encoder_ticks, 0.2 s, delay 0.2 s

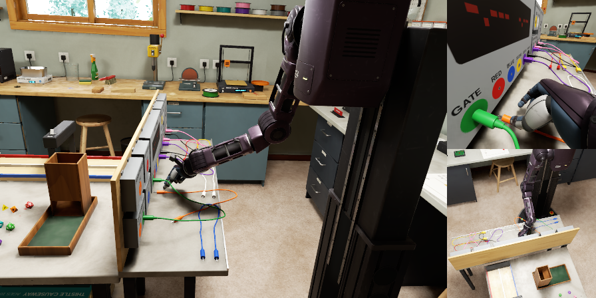R joints 1 16 -6 65 -38 -43 137, 448 -357 37, 61 2 -79, 0 -100 -3, 11, tips 13 23 105, 12 56 106, 5 37 62, -9 34 55, -18 33 50. Torso joints 871. Base. Camera 359 706 611, -10 -92 -38, -100 8 6
2060,2234,1982,2790,1613,1557,3605,11,13,23,105,12,56,106,5,37,62,-9,34,55,-18,33,50,871,0,0,2048

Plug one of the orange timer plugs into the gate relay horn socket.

2121,2186,1966,2651,1430,1555,3743,11,13,22,105,12,57,106,5,37,61,-9,34,56,-18,33,49,871,0,0,2048
